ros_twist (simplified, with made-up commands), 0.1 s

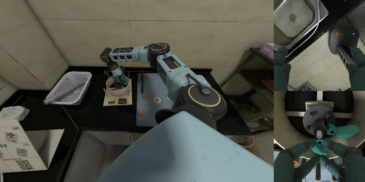R 523 -363 92, -20 -22 -96, 74 -67 0, 6, tips 18 -11 130, 19 12 130, -19 5 130, -19 -4 130. L 231 392 330, 0 0 -100, 0 -100 0, 112, tips 19 66 131, 19 -66 131, -19 -66 131, -19 66 131. Base. Head -48 51. Camera 103 -56 599, 42 -46 -78, -74 -67 0

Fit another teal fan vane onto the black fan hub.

right_twist: {linear: {x: 0.000, y: 0.002, z: -0.029}, angular: {x: 0.00, y: 0.00, z: 0.00}}
right_gripper: {position: 0.000}
right_thumb: {thumb_x: 0.000, thumb_y: 0.000, thumb_z: 0.000}
right_index: {index_x: 0.000, index_y: 0.000, index_z: 0.000}
right_middle: {middle_x: 0.000, middle_y: 0.000, middle_z: 0.000}
right_ring: {ring_x: 0.000, ring_y: 0.000, ring_z: 0.000}
left_twist: {linear: {x: 0.000, y: 0.000, z: 0.000}, angular: {x: 0.00, y: 0.00, z: 0.00}}
left_gripper: {position: 0.112}
left_thumb: {thumb_x: 0.000, thumb_y: 0.000, thumb_z: 0.000}
left_index: {index_x: 0.000, index_y: 0.000, index_z: 0.000}
left_middle: {middle_x: 0.000, middle_y: 0.000, middle_z: 0.000}
left_ring: {ring_x: 0.000, ring_y: 0.000, ring_z: 0.000}
cmd_vel: {linear: {x: 0.000, y: 0.000}, angular: {z: 0.00}}
head: {pan: 0.00, tilt: 0.00}
